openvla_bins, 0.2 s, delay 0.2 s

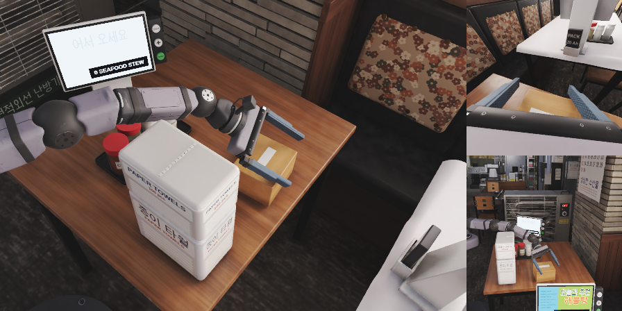R 148 8 981, 81 48 34, -31 84 -44, 128. Camera 1611, 5 -63 -78

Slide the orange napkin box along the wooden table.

114 120 133 128 128 128 255
